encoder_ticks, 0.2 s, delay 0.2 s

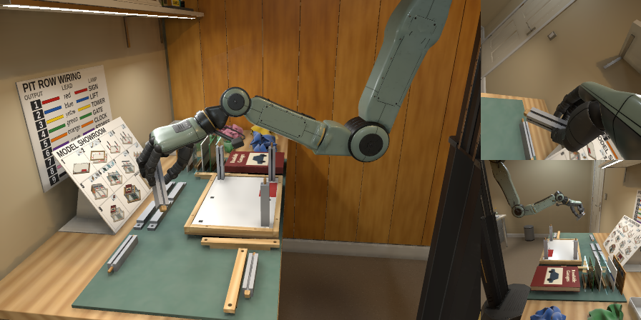R joints -12 11 104 14 -57 -36, 685 185 241, 46 -2 -89, 68 65 33, 18, tips 20 38 148, 31 74 150, 9 75 149, -13 52 68. Torso joints 843. Base. Camera 329 914 581, 19 -92 -36, -98 -19 -3
1908,2168,3229,2212,1404,1635,18,20,38,148,31,74,150,9,75,149,-13,52,68,843,0,0,2048

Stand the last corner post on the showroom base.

1960,2103,3273,2325,1456,1358,3,22,55,143,29,64,147,7,66,146,-13,52,67,843,0,0,2048
